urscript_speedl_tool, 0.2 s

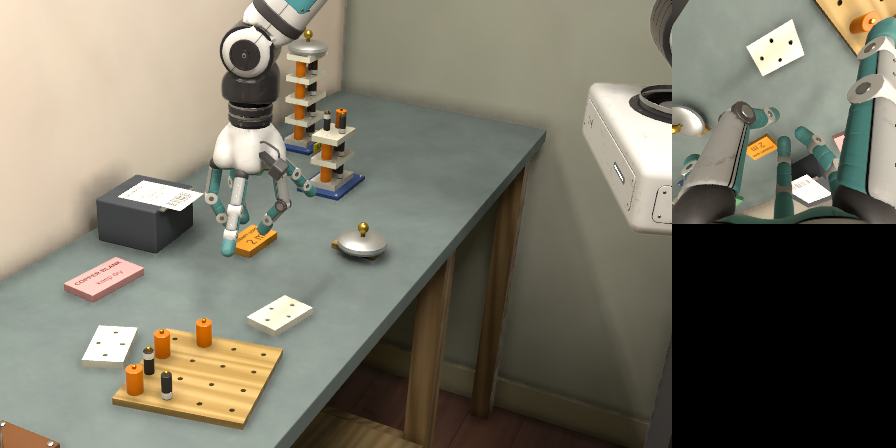R -96 554 1167, 0 100 1, -89 0 45, 28, tips 0 -22 147, 111 -36 131, 13 18 146, -13 18 146, -113 -37 129. Camera 673, 2 43 90, 100 -5 0

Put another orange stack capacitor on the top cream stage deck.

speedl(in_tool([0.234, -0.042, 0.037, 0.02, 0.00, -0.11]), a=5)
rq_move(210)
set_thumb([0.000, 0.000, 0.000])
set_index([0.000, 0.000, 0.000])
set_middle([0.000, 0.000, 0.000])
set_ring([0.000, 0.000, 0.000])
set_little([0.000, 0.000, 0.000])
